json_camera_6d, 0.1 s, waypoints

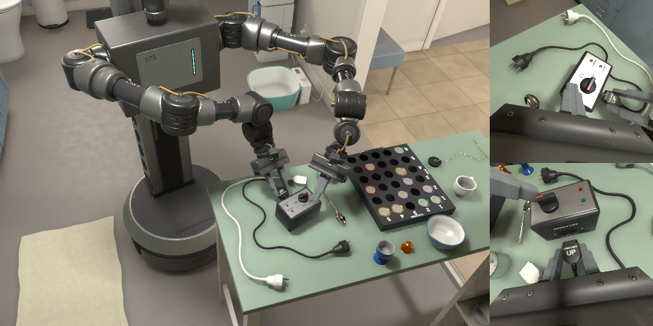R 113 86 1341, 37 92 16, -83 40 -40, 33. L 212 100 1267, -39 90 18, -81 -43 39, 0. Camera 1079, 2 -68 -73
{"right": {"position": [0.113, 0.086, 1.341], "rotation": [0.428, -0.010, -0.904, -0.826, 0.400, -0.396], "gripper": 0.033}, "left": {"position": [0.212, 0.100, 1.267], "rotation": [-0.431, -0.011, -0.902, -0.812, -0.431, 0.393], "gripper": 0.000}}

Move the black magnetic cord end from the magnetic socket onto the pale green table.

{"right": {"position": [0.114, 0.085, 1.343], "rotation": [0.429, -0.007, -0.903, -0.825, 0.403, -0.395], "gripper": 0.024}, "left": {"position": [0.212, 0.104, 1.273], "rotation": [-0.431, 0.001, -0.902, -0.812, -0.436, 0.387], "gripper": 0.000}}
